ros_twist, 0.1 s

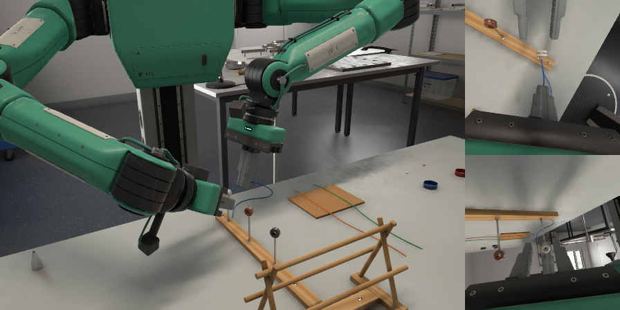R 591 -31 71, -54 66 -53, -77 -64 0, 34. L 527 41 71, 9 -29 -95, -87 -48 6, 0. Camera 1224 -208 414, -89 29 -36, 32 95 -3

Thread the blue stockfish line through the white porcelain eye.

right_twist: {linear: {x: -0.014, y: 0.010, z: -0.005}, angular: {x: 0.00, y: 0.00, z: 0.00}}
right_gripper: {position: 0.034}
left_twist: {linear: {x: 0.018, y: -0.020, z: -0.001}, angular: {x: 0.00, y: 0.00, z: 0.00}}
left_gripper: {position: 0.000}
